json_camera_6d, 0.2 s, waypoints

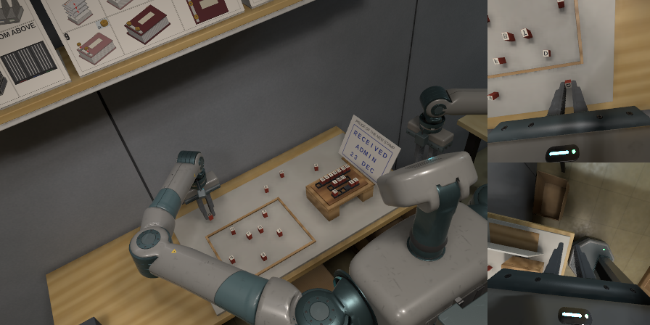R 586 13 1309, 17 71 68, 54 51 -67, 28. L -123 181 1417, 17 70 69, -87 43 -23, 15. Base. Camera 1968, -17 -71 -69
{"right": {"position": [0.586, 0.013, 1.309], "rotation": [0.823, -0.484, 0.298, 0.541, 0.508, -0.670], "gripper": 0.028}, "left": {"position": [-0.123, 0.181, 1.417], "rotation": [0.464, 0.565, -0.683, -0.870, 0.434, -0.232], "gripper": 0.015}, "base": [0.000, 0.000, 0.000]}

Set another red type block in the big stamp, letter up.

{"right": {"position": [0.587, 0.013, 1.309], "rotation": [0.827, -0.480, 0.292, 0.535, 0.513, -0.672], "gripper": 0.028}, "left": {"position": [-0.050, 0.145, 1.397], "rotation": [0.714, 0.390, -0.581, -0.679, 0.590, -0.438], "gripper": 0.009}, "base": [0.000, -0.001, 0.000]}
